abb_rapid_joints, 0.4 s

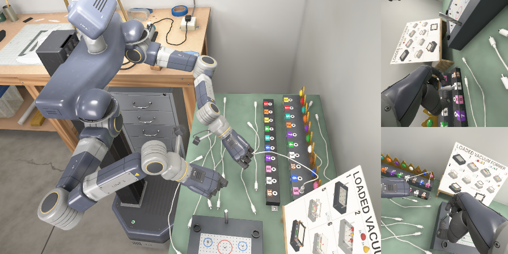R joints 91 86 -68 110 87 -72 34, 442 -350 258, 5 26 -96, 99 -17 1, 16, tips 17 25 106, 17 70 108, 6 43 74, -10 41 66, -21 39 59. L joints -3 69 -81 77 25 -58 15, 557 -164 123, 54 13 -83, -42 90 -13, 1, tips 18 -34 107, 21 -55 108, 6 -45 63, -10 -43 56, -22 -42 51. Torso joints 553. Base. Camera 533 -791 1032, -18 64 -74, 98 15 -11
T_ROB_R: MoveAbsJ [90.7,86.2,-68.5,110.2,87.0,-72.1,34.1], vmax, fine, tool0;
T_ROB_R: g_MoveTo 16.5;
T_ROB_R: Set_thumb [17.0,25.0,106.1];
T_ROB_R: Set_index [16.9,69.6,107.8];
T_ROB_R: Set_middle [6.4,43.3,74.3];
T_ROB_R: Set_ring [-10.1,40.6,66.4];
T_ROB_R: Set_little [-21.1,39.3,59.4];
T_ROB_L: MoveAbsJ [-3.1,69.2,-80.8,76.6,25.1,-57.6,14.8], vmax, fine, tool0;
T_ROB_L: g_MoveTo 0.9;
T_ROB_L: Set_thumb [17.6,-34.0,106.6];
T_ROB_L: Set_index [21.5,-55.1,108.2];
T_ROB_L: Set_middle [6.3,-44.7,62.8];
T_ROB_L: Set_ring [-10.0,-43.1,55.6];
T_ROB_L: Set_little [-21.8,-41.7,50.6];
Set_torso [553.1];
Set_base [0.0,0.0,0.0];

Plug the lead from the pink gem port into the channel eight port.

T_ROB_R: MoveAbsJ [90.6,86.2,-68.5,110.2,87.0,-72.1,34.2], vmax, fine, tool0;
T_ROB_R: g_MoveTo 16.8;
T_ROB_R: Set_thumb [16.5,24.3,106.1];
T_ROB_R: Set_index [16.6,69.6,107.7];
T_ROB_R: Set_middle [6.4,43.2,73.7];
T_ROB_R: Set_ring [-10.1,40.7,65.9];
T_ROB_R: Set_little [-21.5,39.3,58.7];
T_ROB_L: MoveAbsJ [-0.7,67.1,-90.8,71.1,0.6,-46.1,13.4], vmax, fine, tool0;
T_ROB_L: g_MoveTo 0.0;
T_ROB_L: Set_thumb [18.5,-40.6,103.2];
T_ROB_L: Set_index [19.7,-49.7,105.0];
T_ROB_L: Set_ring [-10.2,-43.4,55.4];
T_ROB_L: Set_little [-21.4,-41.7,50.6];
Set_base [0.2,0.1,0.0];
